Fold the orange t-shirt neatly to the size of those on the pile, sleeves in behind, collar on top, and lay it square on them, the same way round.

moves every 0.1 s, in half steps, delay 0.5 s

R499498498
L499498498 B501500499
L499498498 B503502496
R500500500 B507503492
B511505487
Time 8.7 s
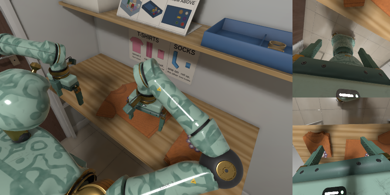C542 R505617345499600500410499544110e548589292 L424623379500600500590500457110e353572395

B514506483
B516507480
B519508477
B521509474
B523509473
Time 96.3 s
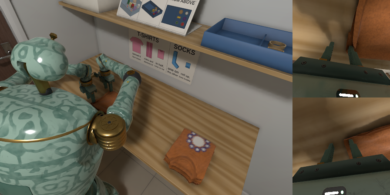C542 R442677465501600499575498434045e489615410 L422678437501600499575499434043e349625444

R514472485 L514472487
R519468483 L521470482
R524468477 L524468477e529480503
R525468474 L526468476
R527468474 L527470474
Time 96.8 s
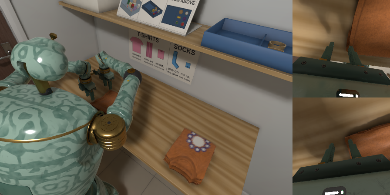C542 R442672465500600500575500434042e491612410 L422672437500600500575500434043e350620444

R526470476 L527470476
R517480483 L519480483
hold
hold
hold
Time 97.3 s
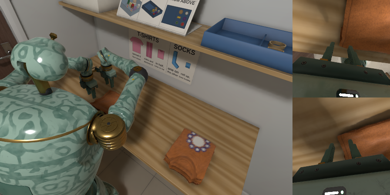C542 R448664459500600500575500434042e500607407 L427664432500600500575500434040e357613445

R508498493 L507498491
R516498486 L516498484500498500500
R522500479500498500500 L524498479
R526500476 L527500476500498500500
R529500473500496500500 L530500470500498500500
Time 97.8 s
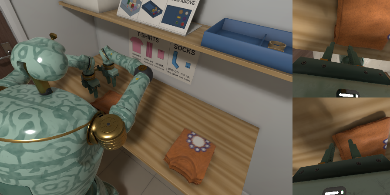C542 R451661457500600500575500434042e503605406 L430661429500600500575500434040e360611445

R534500471 L535500467500498500500
R537500468500498500500 L539500465500498500500e547500494
R539502465500498500500 L541500465500496500500
R539502465498496501500 L542502462
R541502465 L543502460
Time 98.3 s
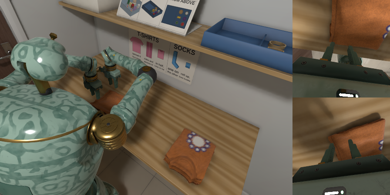C542 R457661452500600500576500435042e511605403 L436661424500600500576500435040e367609445

R541504465 L543502460499498498500
R541506465500498500500 L542504462499496498497
R539508467 L541508465e547506484
R536512470500498500500 L539512465502498499500e545512484
R534516471 L535516467
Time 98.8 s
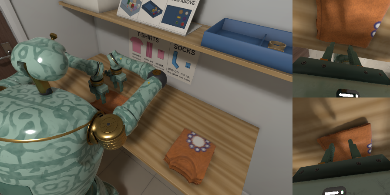C542 R466661445500600500578500437042e522605396 L446662416499600500577500437040e380608442

R531520472497498499500 L532520470
R527518476 L529520475499498498500
R524518479 L524520477
R520516485500498500500 L521516482
R516512486 L516512484500500500500
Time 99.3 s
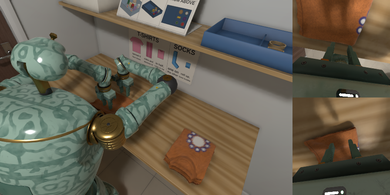C542 R477665436500600501579501438042e532607387 L457664406500600500579501438037e393609438

R507506491 L509508490
hold
hold
hold
hold
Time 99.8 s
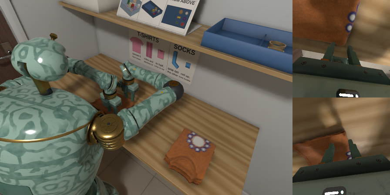C542 R483669432500600500579500439042e537610382 L463669401500600500579500439037e400612434

hold
R500504500 L498504501
R500510500 L499508503
R498516501 L499514504
R496518501 L499516504
R498520501 L499520503
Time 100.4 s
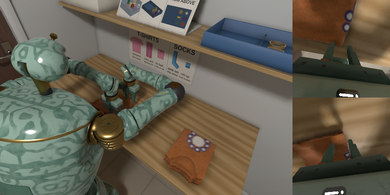C542 R484669431500600500579500439042e537610381 L464670400500600500579500439037e400613434

R498520501 L499520503
R500518500 L498520501
R497518499 L500518500
R497516499 L500516500
R499514498 L500514500
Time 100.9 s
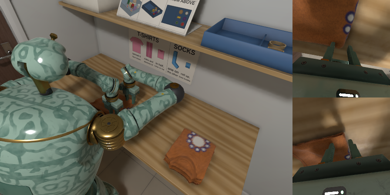C542 R483674431500600500579500439042e537612382 L464674401500600500579500439037e400615434

R500510500 L500512500e498516501
R500508500 L499508498e499514498
hold
hold
hold
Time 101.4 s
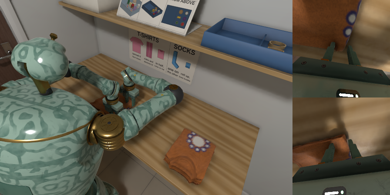C542 R483678431500600500579500439042e537615383 L464678401500600500579500439037e400619434

hold
R500502500500500500497 L498502501500500500496
R498502501500500500492 L498502501500500500493
L498502501
R498502501500500500496 L498500501500500500496
R496502501 L496500501
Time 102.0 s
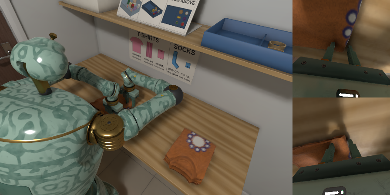C542 R483679432500600500579500439042e537615383 L464679401500600500579500439037e399620434

R496502501500500500495 L496500501500500500497
hold
R498502501499500498495 L498502501500500500496
hold
R499502503500500500494 L498500501500500500496
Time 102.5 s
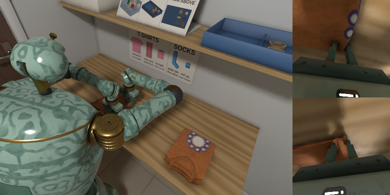C542 R483679432500600500579500439030e536615383 L463680402500600500579500439026e399620434

R499502503500500500500 L498500501
R496502501500500500495 L497500503500500500495
R496502501
R496502501500500500493 L497500503500500500493
R497502503500500500493 L495502504500500500493
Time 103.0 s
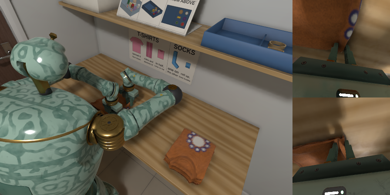C542 R482679432500600500579500439017e536615383 L463680402500600500579500439017e399621435

R495502504500500500495 L493502505
R495504504500500500495
hold
L498502501
hold
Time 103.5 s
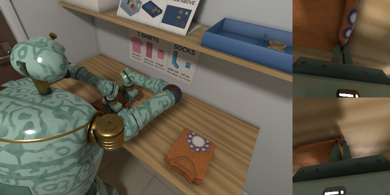C542 R481679433500600500579500439010e535615384 L462680402500600500579500439008e398620435

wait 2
R500496500 L498494501
R498488501 L498486501501500502500
R498484501503500501500 L498480501
R498480501 L497478499501500502500
R498476501503500503500 L497476499503500501500
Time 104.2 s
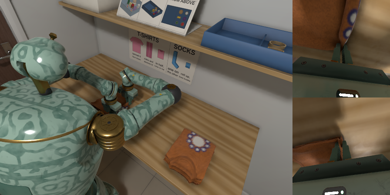C542 R481679433500600500579500439009e535615385 L462680403500600500579500439008e397620436

R496474501 L497476499503500503500
R496474501501500504500 L496474501
R494472502 L496472501501500504500
R495470504503500503500 L494468502501500504500
R492468503 L494468500501500504500
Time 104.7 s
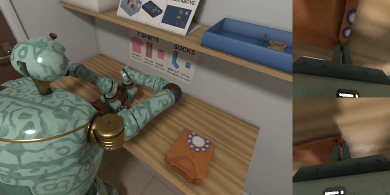C542 R480674433498600502579503439008e536613384 L461674403499600502579502439008e397616436

R492466503503500503500 L492466503503500503500e497476499
R491464503503500503500 L491464503503500503500
R491462505503500503500 L491462505503500503500
R491460505501500504500 L489460506504500505500
R487456507502502506500 L487456505504500505500
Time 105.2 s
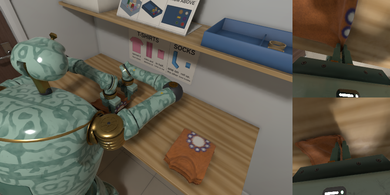C542 R479667434496600503579505439008e536610383 L460667404496600503579505439008e398609435

R486454507504502505500 L485454505504500505500
R484452508504500505500 L482452508504502505500
R482450508502500506500 L479450512504502505500
R480452509502502506500 L479450512503502503500e482466498
R478452510502502506500 L478452510503502503500e484470497
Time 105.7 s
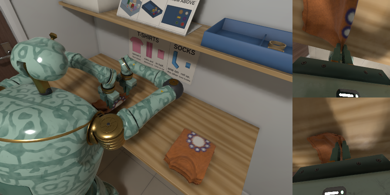C542 R477658436493600505579509439008e535606384 L457658405493600506579510439008e396600434

R480452509502502506500 L478454510505502502500
R482452508502504506500 L476454510505502502500
R481452507503506503500 L474452511503504503500
R480452505501508504500 L472452512503506503500
R480454505501510504500 L470454511505510502500
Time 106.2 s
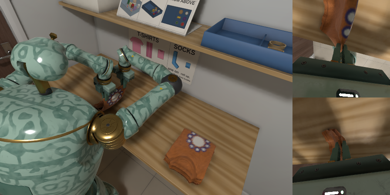C542 R472645438488599508578514439008e533601385 L452645408490599510578514439008e392590433

R482456502501510504500 L470456511504512501500
R483460500501512504500 L470460511503512501500
R482466498501514502500 L469466509503514501500e470490504
R487474494501516502500 L470474506503516501500
R490482489501518502500 L472482505500518500500
